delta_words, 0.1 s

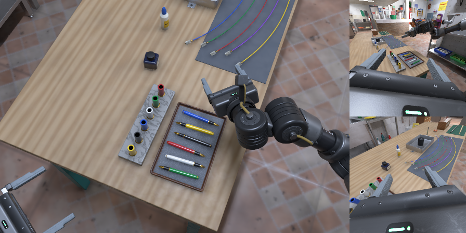R 116 818 490, -24 38 89, 93 -17 32, 86. L -271 759 160, 80 8 60, 57 22 -79, 110. Camera 1011, -1 91 41, 100 1 0

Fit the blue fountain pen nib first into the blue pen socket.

R left 8 down 18 away 5 tipnear 7 cw 3 tipright 7 close 6 L right 0 tipaway 0
